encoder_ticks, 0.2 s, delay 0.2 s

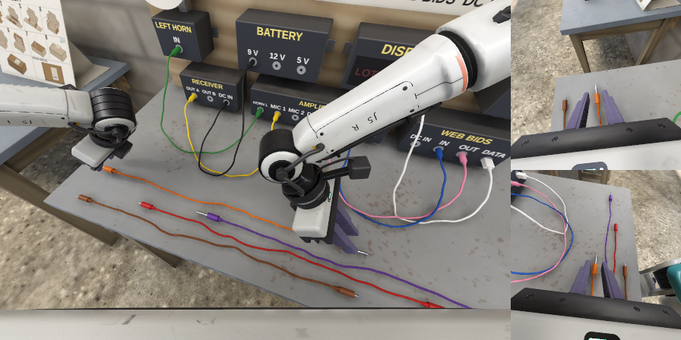R joints 109 10 -126 115 -68 90 21, 282 -192 52, -21 -61 -77, -94 33 0, 27. L joints 105 46 -126 107 -118 90 -45, 488 397 53, 21 61 -77, 94 -33 0, 31. Torso joints 318. Base. Head 0 54. Camera 144 0 478, 59 0 -81, 0 -100 0
3284,2158,611,3351,1269,3070,2288,27,3238,2572,611,3265,709,3072,1539,31,318,0,0,2048,2047,2658

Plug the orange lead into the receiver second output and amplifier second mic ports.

3235,2139,580,3321,1233,3043,2296,26,3165,2565,633,3238,666,3060,1556,26,319,0,0,2048,2047,2658
